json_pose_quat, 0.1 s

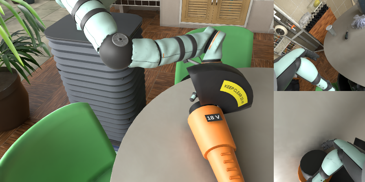R 510 -326 57, -23 -83 -51, 62 28 -73, 81, tips 13 -18 99, 18 97 99, 3 98 101. L 544 -22 360, 0 0 -100, -100 0 0, 81, tips 13 10 103, 18 -89 104, 3 -90 105. Camera 503 -819 529, -30 71 -64, 94 33 -7
{"right": {"position": [0.510, -0.326, 0.057], "rotation": [0.070, 0.347, 0.796, -0.491], "gripper": 0.081, "thumb": [0.013, -0.018, 0.099], "index": [0.018, 0.097, 0.099], "middle": [0.003, 0.098, 0.101]}, "left": {"position": [0.544, -0.022, 0.360], "rotation": [0.000, 0.707, -0.707, -0.001], "gripper": 0.081, "thumb": [0.013, 0.010, 0.103], "index": [0.018, -0.089, 0.104], "middle": [0.003, -0.090, 0.105]}}

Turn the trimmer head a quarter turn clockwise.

{"right": {"position": [0.509, -0.329, 0.055], "thumb": [0.013, -0.019, 0.099], "index": [0.018, 0.098, 0.099]}}
